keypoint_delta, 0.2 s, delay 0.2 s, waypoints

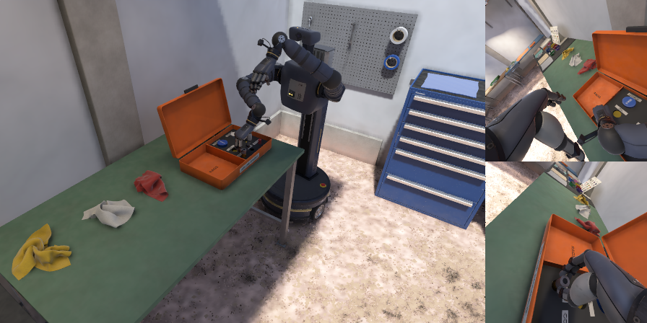R 14 926 1411, 1 100 -6, -81 -3 -58, 17, tips 15 30 125, 24 62 126, 6 61 125, -10 43 56, -22 42 51. L 86 586 1438, 0 100 0, 71 0 70, 96, tips 15 12 123, 21 -106 124, 4 -106 125, -13 -107 122, -28 -104 102. Base. Camera 1803, 0 58 82, 100 -1 0

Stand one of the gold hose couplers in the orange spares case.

R500508500489500493512500509t501511497i499495498m500492497r500500500l501500501 L500500501 B500500500
